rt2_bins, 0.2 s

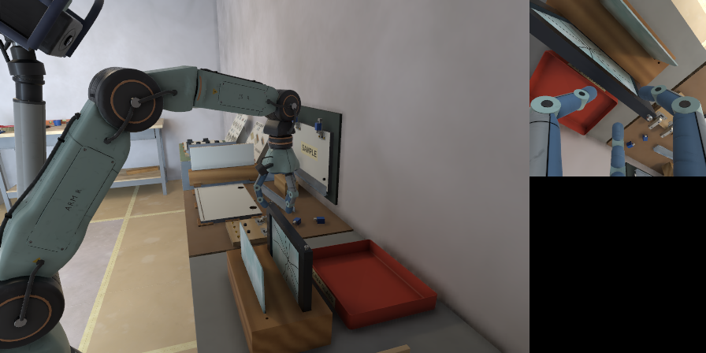R 488 181 1059, 0 1 -100, -18 98 1, 64, tips 0 -40 146, 35 20 147, -35 20 147. Base. Camera 239 -539 1374, 26 92 -30, 96 -28 -2

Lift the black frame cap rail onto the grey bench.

0 129 116 129 129 128 46 138 128 128 128 128 128 128 128 128 128 128 128 128
